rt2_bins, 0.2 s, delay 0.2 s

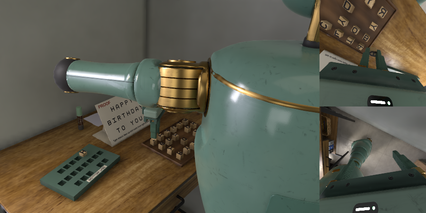R 272 -309 317, 0 0 -100, 0 -100 0, 110. L 345 317 88, 1 0 -100, -97 24 -1, 19. Base. Camera -517 249 643, 89 6 -46, 8 -100 3

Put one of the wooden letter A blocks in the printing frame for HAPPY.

0 128 128 128 128 128 128 0 114 168 128 127 128 182 255 128 128 128
